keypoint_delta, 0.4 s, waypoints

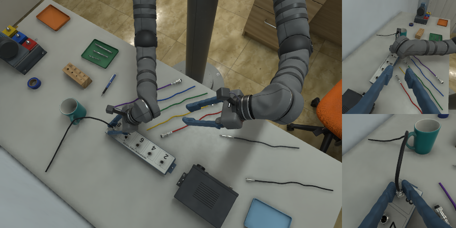R -293 835 238, -71 70 -8, -11 0 99, 14. L 28 604 215, -79 60 13, 26 14 96, 30. Camera 897, -5 94 34, 100 5 0

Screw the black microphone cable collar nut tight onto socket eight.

R505499499503501483500500523 L501500500
